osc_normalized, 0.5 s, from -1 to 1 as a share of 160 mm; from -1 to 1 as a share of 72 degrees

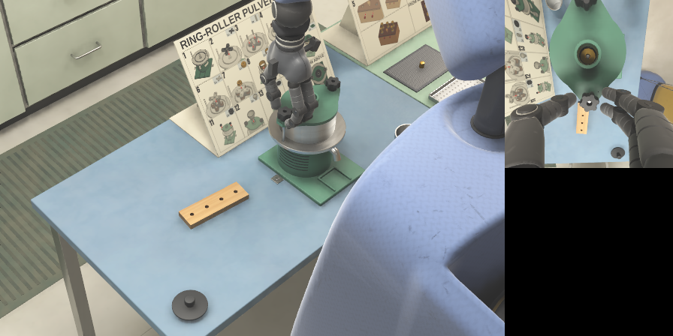R 708 -247 210, 0 0 -100, -100 -4 0, 43, tips 0 -33 176, 15 32 178, -15 32 178. Base. Camera -312 582 1360, 57 -41 -71, -58 -82 1

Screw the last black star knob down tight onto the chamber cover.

[0.005, 0.015, 0.000, -0.002, -0.004, 0.729, 0.44, 0.000, 0.000, 0.000, 0.000, 0.000, 0.000, 0.000, 0.000, 0.000, 0.000, 0.000, 0.000]
